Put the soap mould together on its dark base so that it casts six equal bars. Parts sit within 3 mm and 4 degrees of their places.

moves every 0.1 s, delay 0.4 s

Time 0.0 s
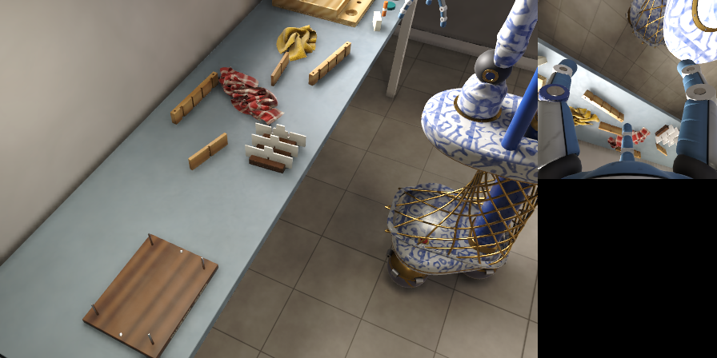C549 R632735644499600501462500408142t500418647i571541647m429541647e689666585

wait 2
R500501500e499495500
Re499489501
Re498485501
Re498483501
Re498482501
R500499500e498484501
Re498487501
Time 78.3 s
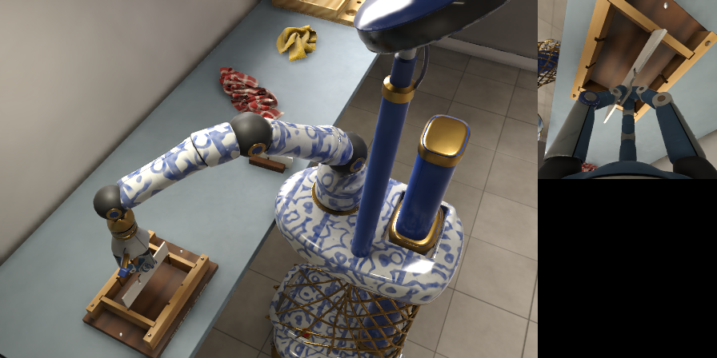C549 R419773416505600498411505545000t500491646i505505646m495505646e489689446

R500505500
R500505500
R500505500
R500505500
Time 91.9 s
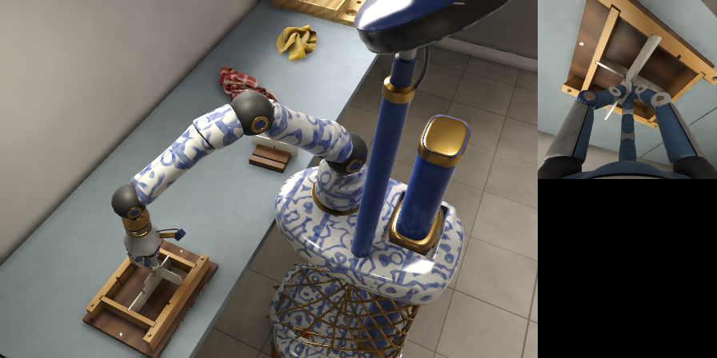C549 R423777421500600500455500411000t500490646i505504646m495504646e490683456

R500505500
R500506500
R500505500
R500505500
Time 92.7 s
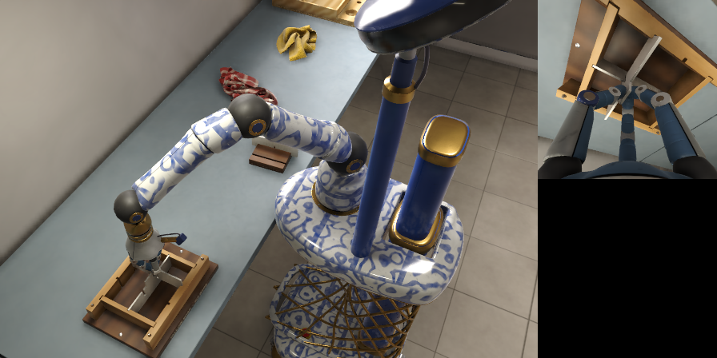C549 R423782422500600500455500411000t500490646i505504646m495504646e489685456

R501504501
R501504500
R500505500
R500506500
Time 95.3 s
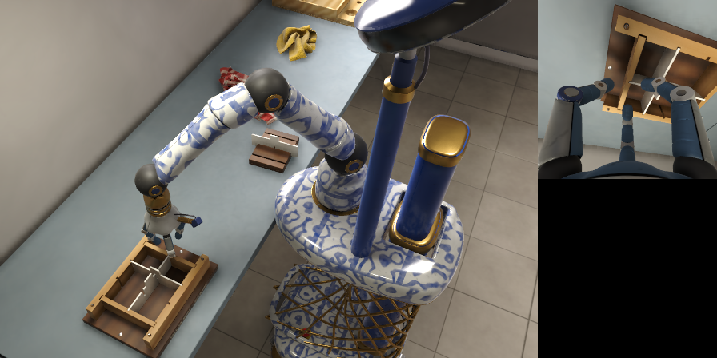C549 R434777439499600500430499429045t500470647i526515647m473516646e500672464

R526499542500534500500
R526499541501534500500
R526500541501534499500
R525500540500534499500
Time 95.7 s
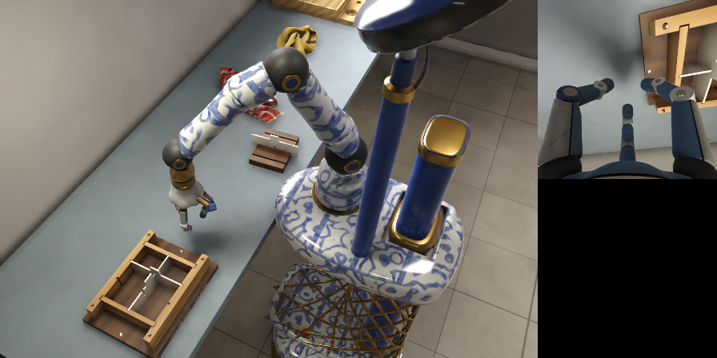C549 R447777459499600500405499469045t500470646i526515647m474516647e510664470

R524500540500534499500
R525500540501534499500
R525500540501534499500
R525499541501534500500
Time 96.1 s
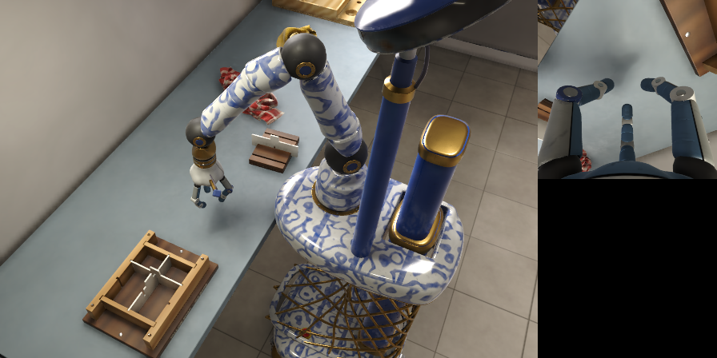C549 R458777477499600500402499520044t500470646i526515647m474515647e519660475

R525499542501534500500
R526500542501534499500
R526500542501533499500
R526500544501532499500
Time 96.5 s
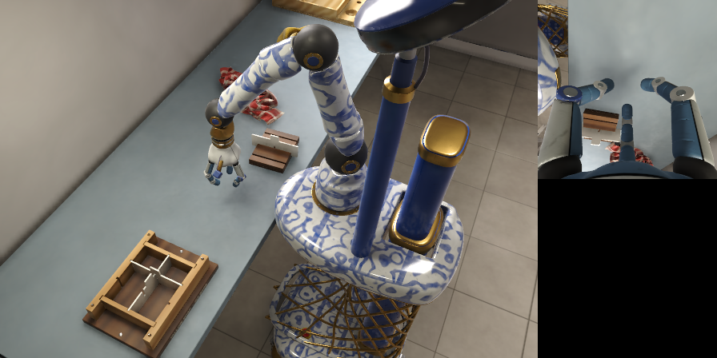C549 R469777495500600500425500566044t500470646i526515647m474515647e525657480

R528501545500532500500
R528501546500531500500e495502507
R528502546501528499500
R527503545501524499500
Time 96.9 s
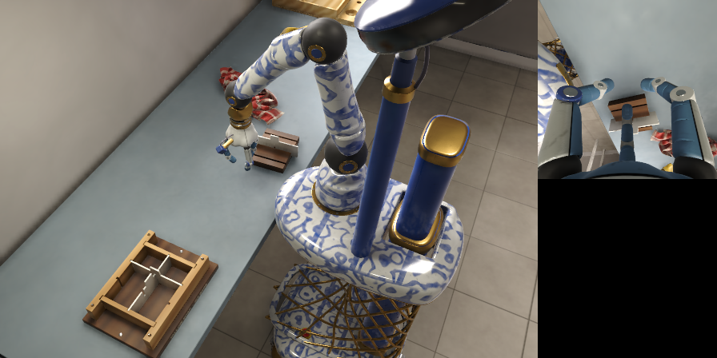C549 R479777511500600500462500592044t500470646i526515647m474515647e530656484

R524503540501519499500
R520503533501514499500
R514503524501509499500
R509502516501505500500
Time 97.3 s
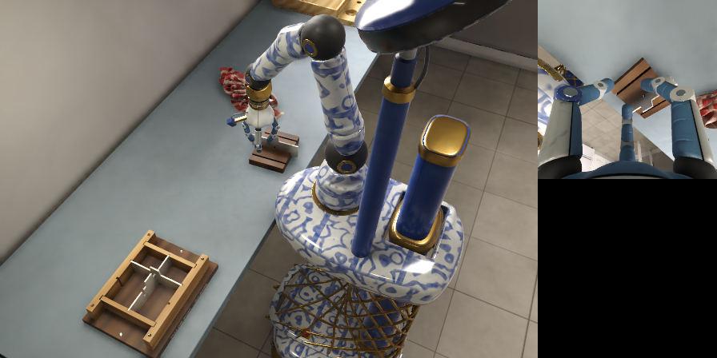C549 R493777533499600499513501599044t500470646i526515647m474515647e528657488

R504501508
R501500503
hold
hold
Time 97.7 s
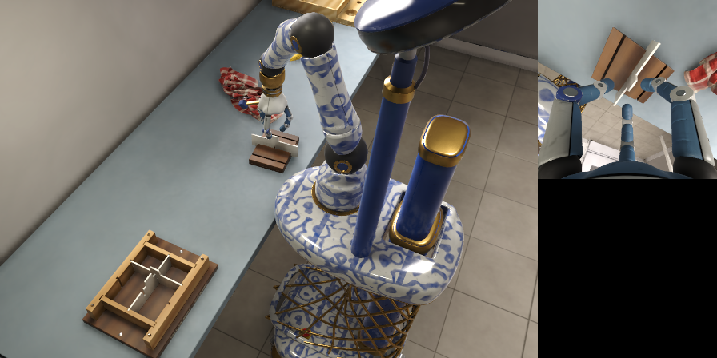C549 R502779547500600499535501594044t500470646i526515647m474515647e523659493

R500506499t500502500i497498500m503499500
R500513499t500504500i495497500m505497500
R500519499t500504500
R500522499t500504501i495497500m505497500
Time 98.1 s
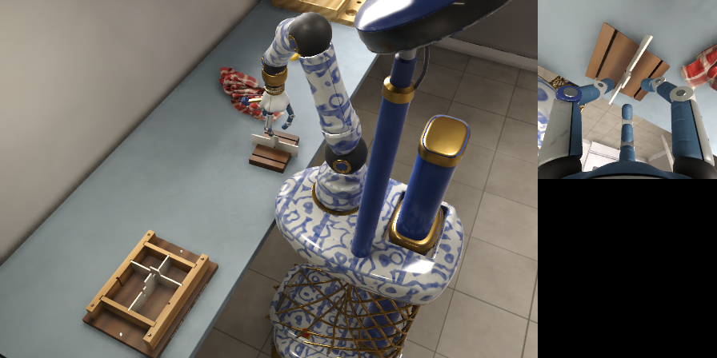C549 R503779550500600500537500593044t500470646i526515647m474515647e523659495

R500519500t500504501i495497500m505497500
R500513500t500505500i495497500m505497500
R501506500t500506500i495497500m505497500
Rt500506500i495497500m505497500
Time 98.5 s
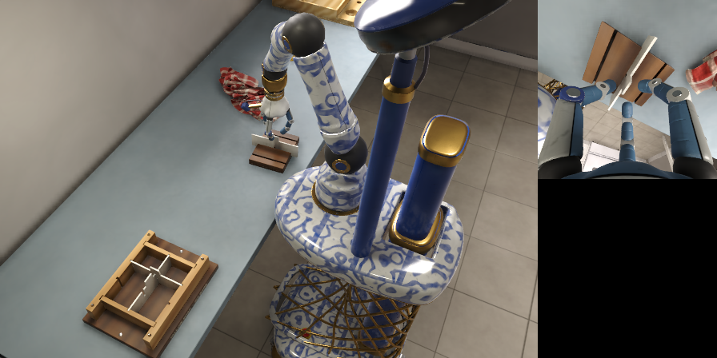C549 R503785549500600500536500593035t500474646i522513647m478512647e519661497

R500500500t500506500i495497500m505497500
Rt500506500i495497500m505497500
Rt500506500i495497500m506497500
Rt500506499i495497499m506497499
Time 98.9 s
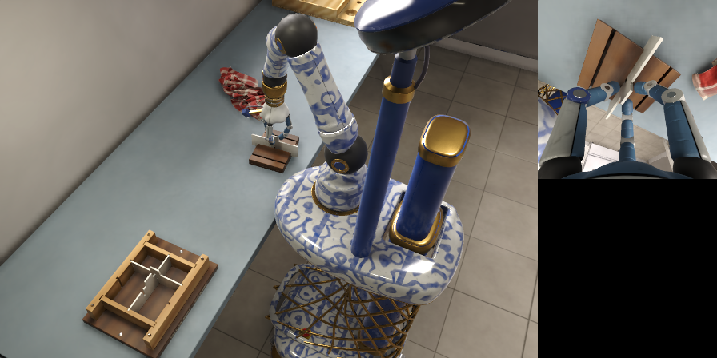C549 R503790549500600500536500593023t500480647i516510647m484509647e515664500

Rt500506499i495497499m506497499
Rt500501499i495497499m501499499
Ri495497500
Rt500502499i498498499m502498499
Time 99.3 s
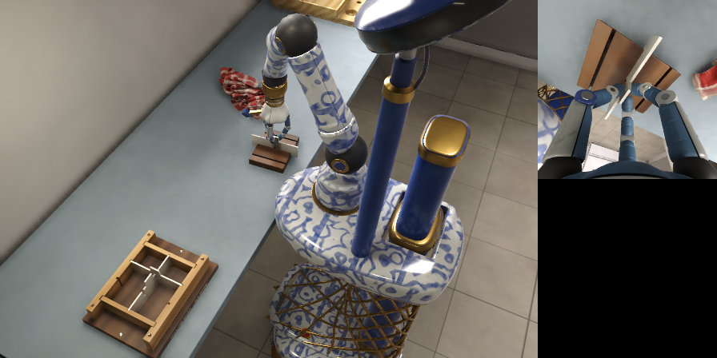C549 R503790549500600500536500593009t500487647i511506647m489506647e515664500

Rt500513494i487492491m515491491
Rt500523487i476485479m526484480
Rt500529481i469481469m532481470
Ri470481470m531481471
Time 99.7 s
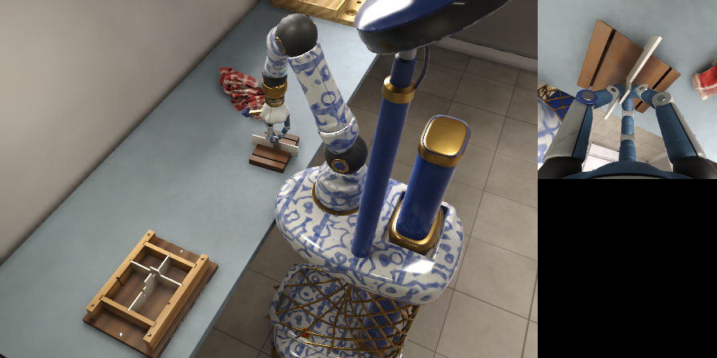C549 R503790549500600500536500593005t500487647i507505648m491505647e515664500

R500498500i470482471
R500492500
R500486500
R500481500
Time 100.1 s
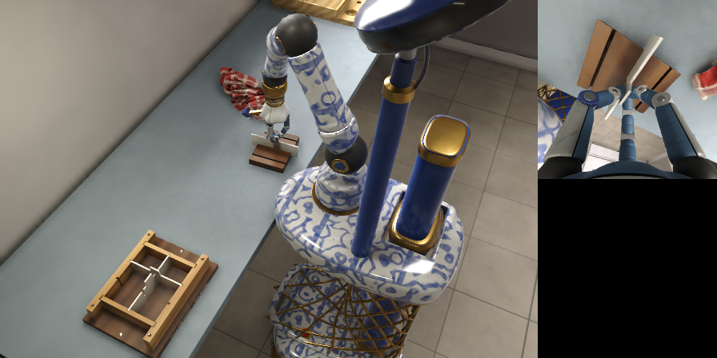C549 R503790549500600500536500593000t500490646i505504646m495504645e515664500

R499476499
R497469495
R493463488
R485464474500501499500
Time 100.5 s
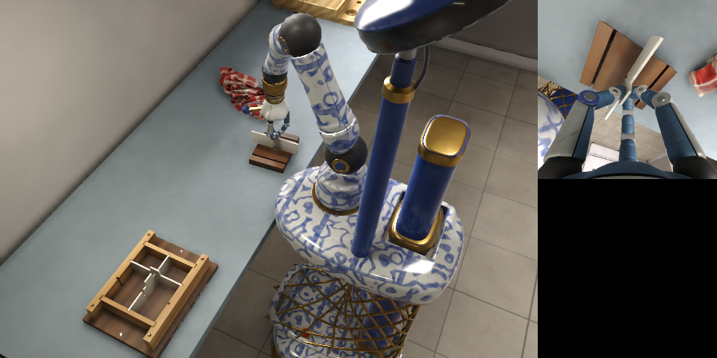C549 R503786549500600500536500593000t500491646i505504646m495504645e517662498

R476470461
R469480451
R467490446499501500500
R466497444
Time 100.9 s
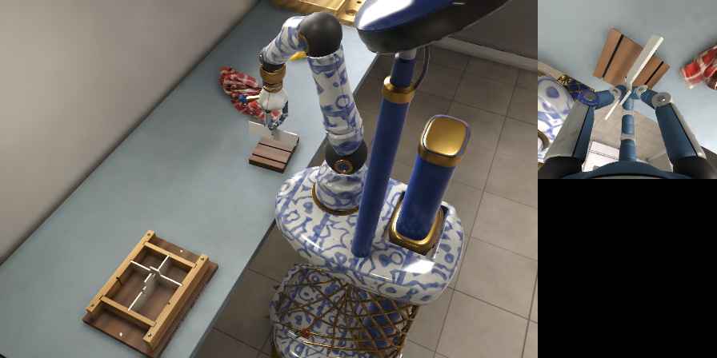C549 R501772545499600501537500593000t500491646i505504646m495504645e528657491

R466499443
R466500443498501500500
R466501443
R466501443498501501500
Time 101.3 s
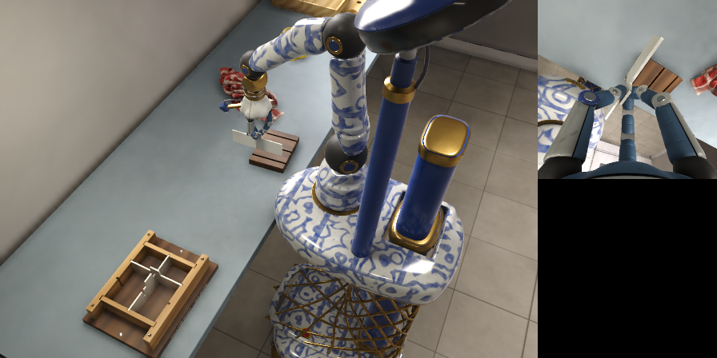C549 R488765524500600501538499593000t500491646i505504646m495504645e541654485

R466501443498502501500
R465500443
R464501443498501501500
R465501443
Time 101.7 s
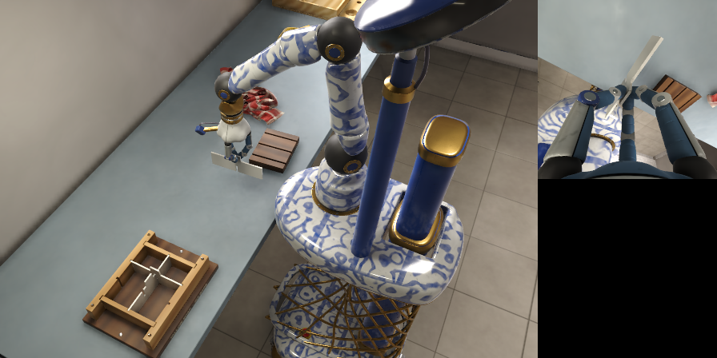C549 R473765500500600500539500592000t500491646i505504646m495504645e537655482

R466501443498501501500e474511475
R465501443
R465501443499501501500
R465501444499502501500
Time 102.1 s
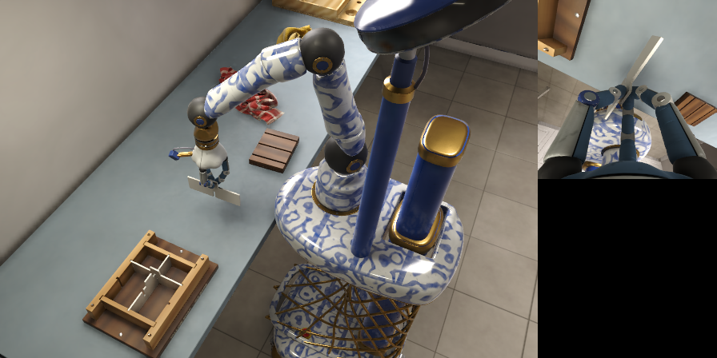C549 R458765475500600498541502591000t500491646i505504646m495504645e527657475

R465501443
R465501443498501501500
R465502443
R466502446498501501500
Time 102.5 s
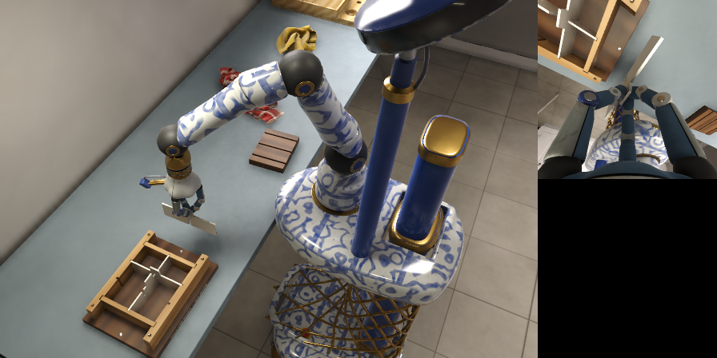C549 R443765451499600498542502591000t500491646i505504646m495504645e516662464

R468503448
R474510459
R481518471
R490519485
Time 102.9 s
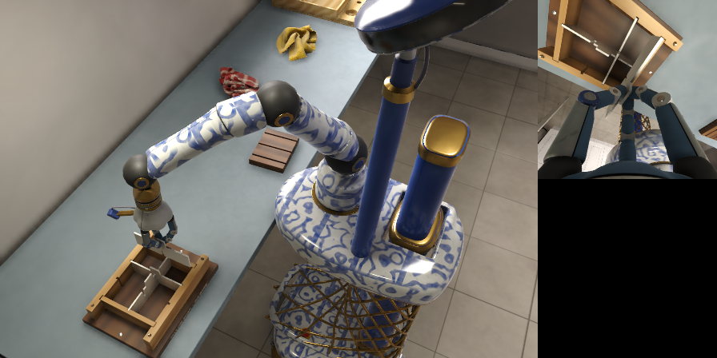C549 R428764427499600497544503590000t500491646i505504646m495504645e504673452

R496515494
R499509498
R499506500
hold
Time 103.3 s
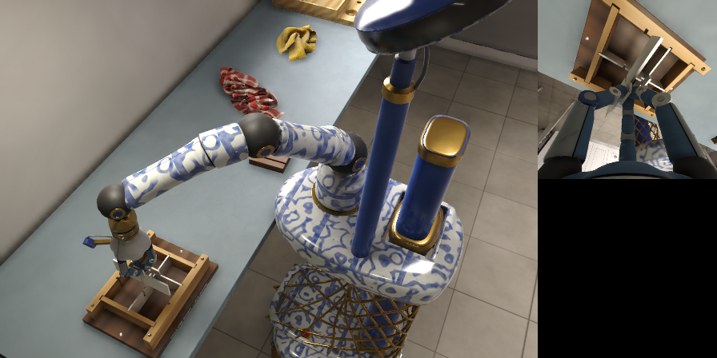C549 R419769411499600496544504590000t500491646i505504646m495504645e494687443

hold
hold
R499500500
R498502499501500499500
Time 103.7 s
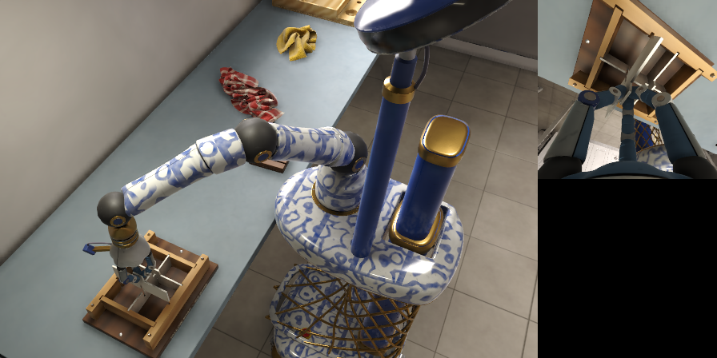C549 R418773410499600495544505590000t500491646i505504646m495504645e492689442

R497504499502500499500
R498505500
R500505500
R501505500
R500505500
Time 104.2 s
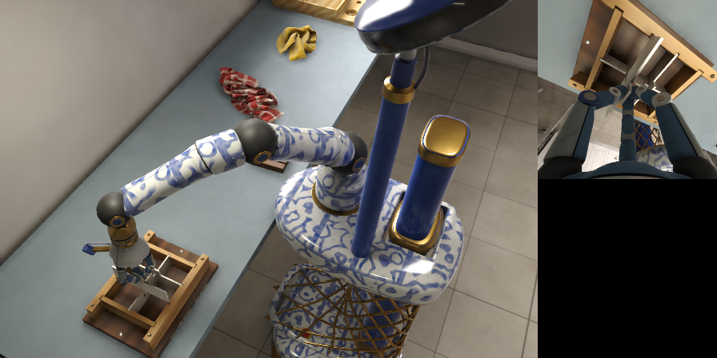C549 R417773410499600496544504590000t500491646i505504646m495504645e491690442

R500505500
R500505500
R501506500
R501506500
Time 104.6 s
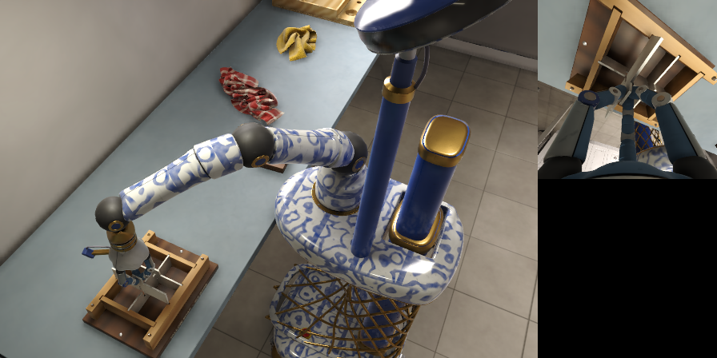C549 R417775410499600497544503590000t500491646i505504646m495504645e490692441

R501505500
R500505500
R500505500
R500505500
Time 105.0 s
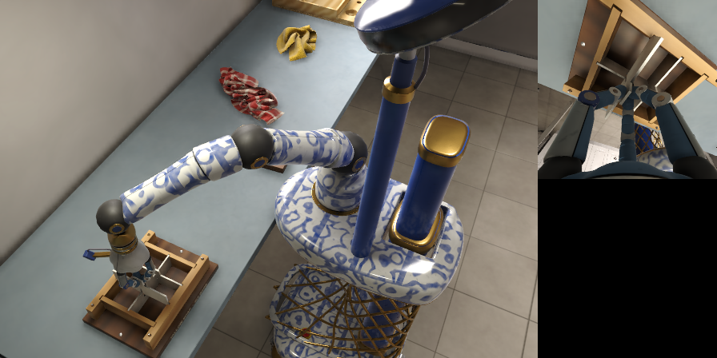C549 R417778410499600497544503590000t500491646i505504646m495504645e490693441

R500505500
R500505501
R500505501
R500505500
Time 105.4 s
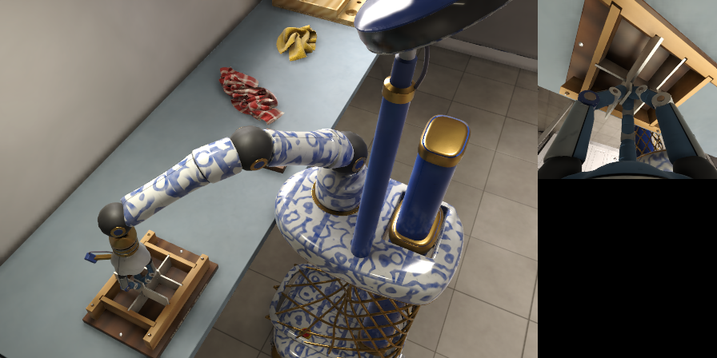C549 R417780410499600497544503590000t500491646i505504646m495504645e490694440

R500505500
R500505500
R500505501
R500505501
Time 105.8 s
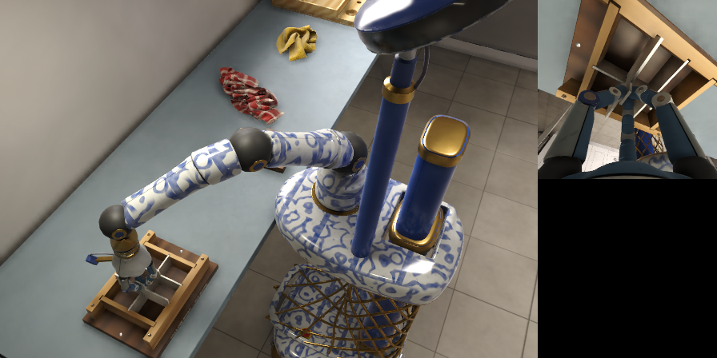C549 R417783410499600497544503590000t500491646i505504646m495504645e489694440

R500505500
R500505500
R500505500
R500504501
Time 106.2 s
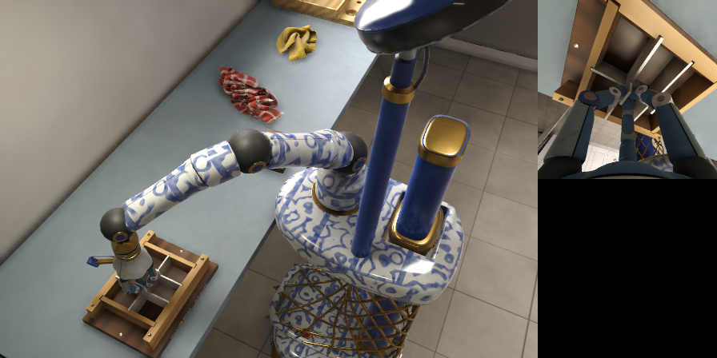C549 R417785410499600497544503590000t500491646i505504646m495504645e489695440

R500502500
hold
hold
R500502501t500523485i474483476m527483476
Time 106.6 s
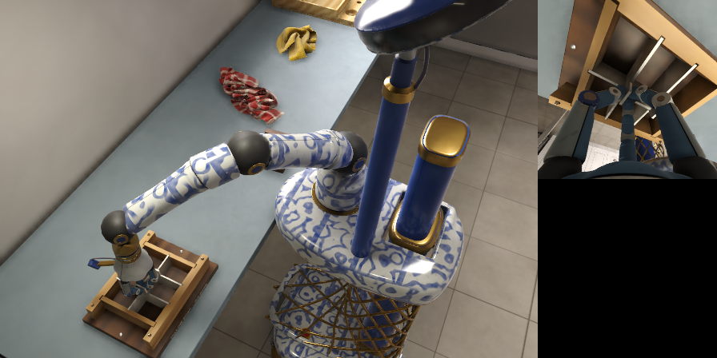C549 R417788410499600497544503590000t500491646i505504646m495504645e488696439

R500503501t500510495i488492492m512492492
Rt500499500i500500501m500500501
R500502500i502500500m498500500
R500502500t500498500i502501500m498501500
R500500500i502501499m498501499
R501492501t500495500i505502500m495502500
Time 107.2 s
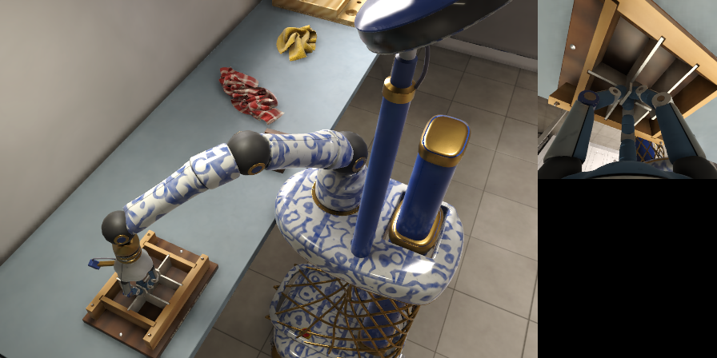C549 R417788410499600497544503590000t500491646i504505645m496505645e488696439

R500482501t500488500i513506500m487506500
R500469501t500483500i520509500m480509500
R502460501t500482500i519509501m481509501
R509452504t500483500i517509501m483509501
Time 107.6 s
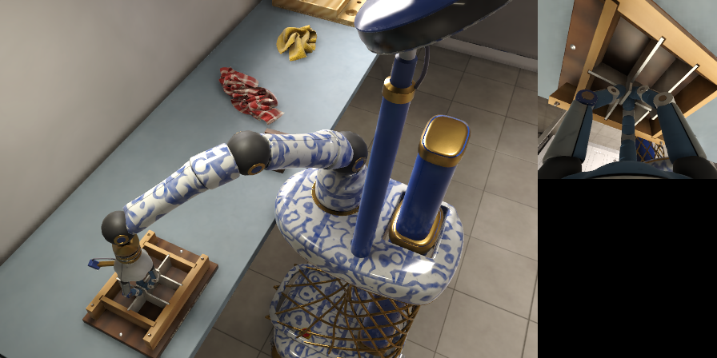C549 R417788410499600497544503590003t500489646i506506646m494506646e488696439

R516450508t500484500i515508501m485508501
R520457510t500483500i515509500m485509500
R520467511t500483500i516509500m484509500
R516477509t500488500i513507500m488507500
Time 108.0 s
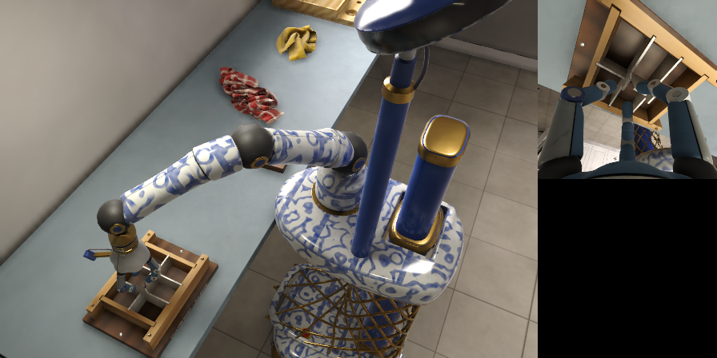C549 R417776410499600497544503590039t500471646i523514646m477513646e491691441

R512485506
R506492503
Ri501501500
hold
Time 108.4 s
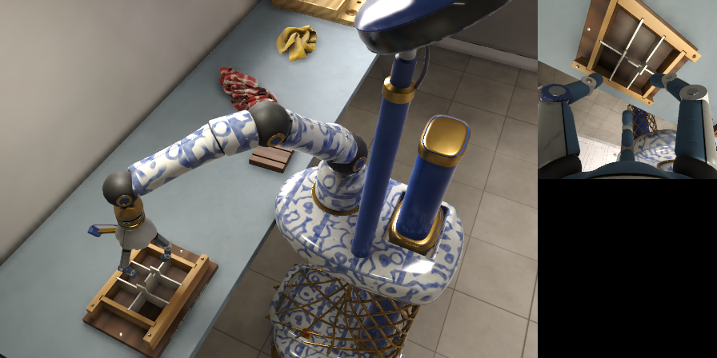C549 R425758414499600497544504590080t500451646i541524647m459524647e500679446

hold
hold
hold
hold
